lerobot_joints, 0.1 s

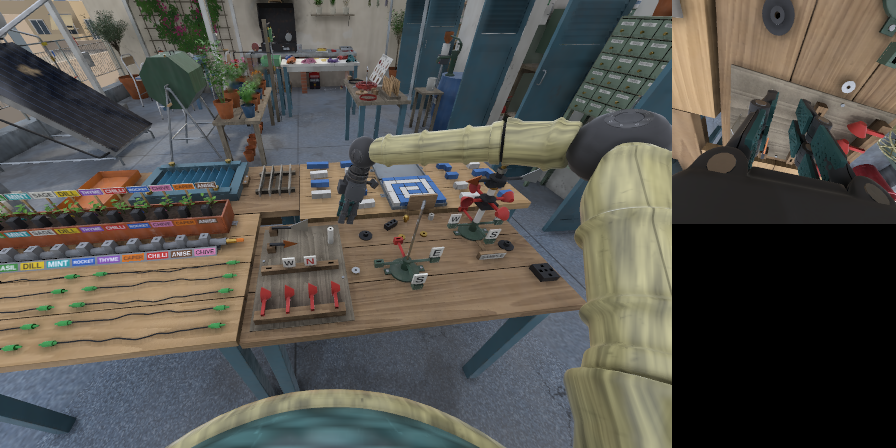R joints 109 30 64 95 -66 -64 -41, 777 -29 145, -3 20 -98, -99 -12 0, 26. Torso joints 607. Base. Camera 134 0 677, 75 0 -66, 1 -100 0
{"j1.pos": 109.1, "j2.pos": 30.0, "j3.pos": 63.6, "j4.pos": 95.4, "j5.pos": -66.3, "j6.pos": -63.5, "j7.pos": -40.6, "grip.pos": 23, "t1.pos": 607.0, "forward.pos": 0.0, "left.pos": 0.0, "turn_left.pos": 0.0}

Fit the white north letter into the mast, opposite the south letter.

{"j1.pos": 108.9, "j2.pos": 26.7, "j3.pos": 63.6, "j4.pos": 98.3, "j5.pos": -67.8, "j6.pos": -60.5, "j7.pos": -34.8, "grip.pos": 23, "t1.pos": 607.1, "forward.pos": 0.0, "left.pos": 0.0, "turn_left.pos": 0.0}
